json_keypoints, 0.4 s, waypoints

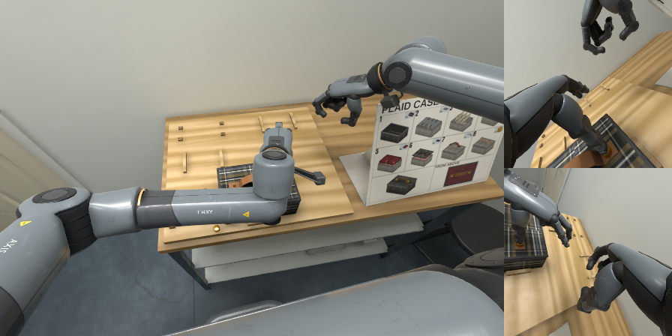R 527 -328 212, 0 0 -100, 76 65 0, 21, tips 17 20 108, 26 72 109, 6 44 74, -13 40 66. L 490 -182 151, 30 -17 -94, -90 28 -34, 96, tips 17 12 122, 29 -106 123, 6 -107 124, -13 -40 67. Base. Head -13 55. Camera 119 -16 651, 56 -13 -82, -22 -98 0
{"right": {"points": [526.6, -327.9, 332.4, 511.3, -341.0, 212.4, 542.7, -314.3, 212.5], "thumb": [17.4, 20.3, 108.0], "index": [26.3, 72.5, 109.4], "middle": [5.6, 43.6, 74.4], "ring": [-13.1, 39.8, 66.2]}, "left": {"points": [453.7, -161.9, 264.0, 438.1, -165.7, 131.7, 542.3, -197.8, 171.2], "thumb": [17.0, 12.5, 122.0], "index": [29.1, -106.2, 123.4], "middle": [5.6, -106.8, 124.5], "ring": [-13.1, -40.2, 66.8]}, "base": [0.0, 0.0, 0.000], "head": [-0.222, 0.960]}

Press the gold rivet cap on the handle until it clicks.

{"right": {"points": [527.3, -328.1, 332.0, 511.8, -341.3, 212.0, 543.4, -314.4, 212.1], "thumb": [17.5, 20.4, 108.0], "index": [26.2, 72.5, 109.4], "middle": [5.6, 43.6, 74.6], "ring": [-13.3, 40.2, 65.5]}, "left": {"points": [453.7, -161.5, 253.3, 438.6, -165.1, 120.9, 542.8, -197.1, 160.7], "thumb": [17.1, 13.1, 122.1], "index": [29.1, -106.3, 123.4], "middle": [5.6, -107.0, 124.4], "ring": [-13.0, -40.3, 66.3]}, "head": [-0.221, 0.960]}
